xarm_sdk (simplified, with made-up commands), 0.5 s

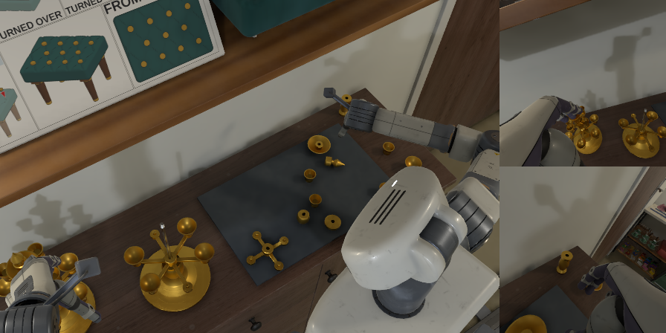R 504 -499 106, 24 6 -97, 20 -98 -1, 59, tips 16 9 124, 24 84 125, 6 84 125, -10 40 66, -22 39 59. L 400 361 521, 0 -34 -94, -100 0 0, 96, tips 15 12 123, 21 -106 124, 4 -106 125, -13 -107 122, -28 -104 102. Base. Camera -28 391 1351, 41 -39 -83, -68 -73 1
right.set_servo_cartesian([503.9, -499.2, 106.1, -179.3, -14.5, 11.4])
right.set_gripper_position(526)
right.move_thumb(15.5, 9.3, 124.4)
right.move_index(24.1, 83.6, 125.2)
right.move_middle(6.5, 83.9, 125.0)
right.move_ring(-9.8, 40.3, 65.7)
right.move_little(-21.6, 39.0, 59.2)
left.set_servo_cartesian([399.9, 361.0, 521.0, -179.9, -20.1, -89.8])
left.set_gripper_position(850)
left.move_thumb(15.1, 12.0, 123.1)
left.move_index(21.1, -105.7, 124.2)
left.move_middle(4.0, -106.2, 125.3)
left.move_ring(-12.5, -106.9, 121.5)
left.move_little(-28.1, -104.4, 102.2)
base.move(0.0, 0.0, 0.0)

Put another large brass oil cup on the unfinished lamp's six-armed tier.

right.set_servo_cartesian([495.5, -606.4, 84.0, -180.0, -13.1, 0.3])
right.set_gripper_position(531)
right.move_thumb(15.6, 8.5, 124.4)
right.move_index(24.1, 83.8, 125.2)
right.move_middle(6.5, 83.9, 124.9)
right.move_ring(-9.9, 40.0, 65.4)
right.move_little(-20.8, 38.8, 59.3)
left.set_servo_cartesian([400.2, 361.1, 521.0, -179.9, -20.1, -89.8])
